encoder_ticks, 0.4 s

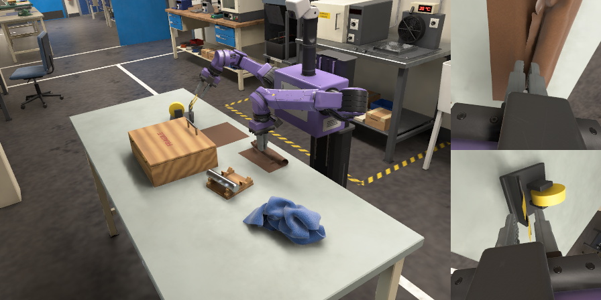R joints 149 80 59 132 -64 -113 17, 458 -339 1025, 56 -24 -79, 73 -31 61, 25. L joints 131 49 62 119 -34 -99 4, 418 167 930, 1 0 -100, -100 -3 -1, 8. Torso joints 624. Base. Camera 1118 1264 1644, -38 -79 -48, -88 47 -8
3741,2954,2719,3546,1317,766,2243,25,3543,2608,2759,3404,1657,916,2098,8,624,0,0,2048

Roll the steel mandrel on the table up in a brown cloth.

3719,2952,2707,3537,1278,800,2226,25,3540,2614,2752,3422,1643,929,2102,9,624,0,0,2048
